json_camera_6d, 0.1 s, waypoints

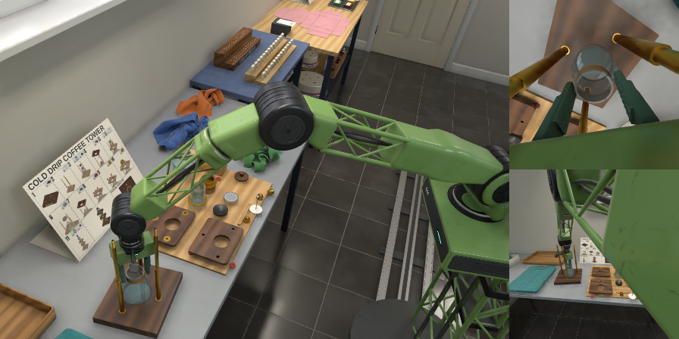R -342 302 1288, -10 78 62, -86 25 -44, 62. Base. Camera 1189, 10 -77 -63
{"arm": {"position": [-0.342, 0.302, 1.288], "rotation": [0.497, 0.582, -0.643, -0.862, 0.246, -0.444], "gripper": 0.062}, "base": [0.000, 0.000, 0.000]}

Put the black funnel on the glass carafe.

{"arm": {"position": [-0.340, 0.281, 1.271], "rotation": [0.498, 0.581, -0.644, -0.862, 0.246, -0.444], "gripper": 0.062}, "base": [0.000, 0.000, 0.000]}
